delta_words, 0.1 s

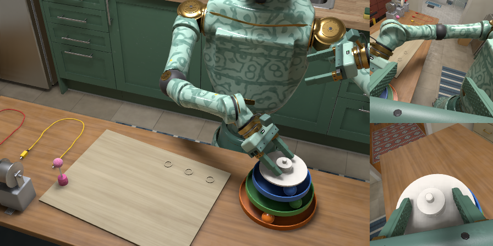R 271 888 858, 68 57 -47, -57 0 -82, 68. L 353 695 1041, -87 44 23, 25 -1 97, 110. Camera 1043, 0 65 76, 100 1 0

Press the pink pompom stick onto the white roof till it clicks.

R left 11 up 21 away 5 L right 0 tipaway 0
